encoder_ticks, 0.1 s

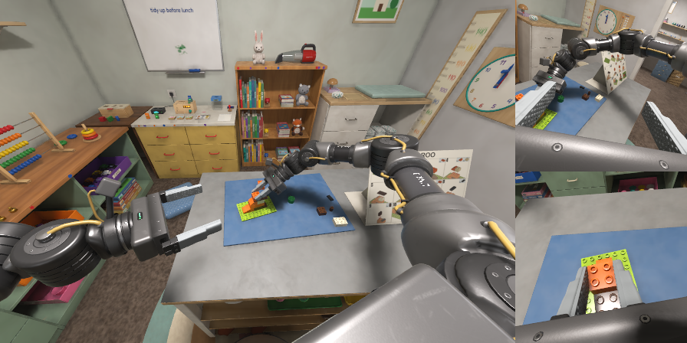R joints 82 48 -104 83 -31 36 -129, 584 -221 880, 6 80 -60, 100 -7 0, 30. L joints 61 36 -51 142 -39 -16 -83, 379 -21 1133, 14 -98 -13, -99 -15 7, 110. Torso joints 701. Base. Camera 129 -33 1412, 71 -30 -64, -39 -92 0
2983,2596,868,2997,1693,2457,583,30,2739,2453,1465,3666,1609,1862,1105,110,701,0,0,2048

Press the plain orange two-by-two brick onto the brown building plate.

2983,2596,868,2998,1693,2456,583,45,2739,2453,1465,3666,1609,1862,1105,110,701,0,0,2048
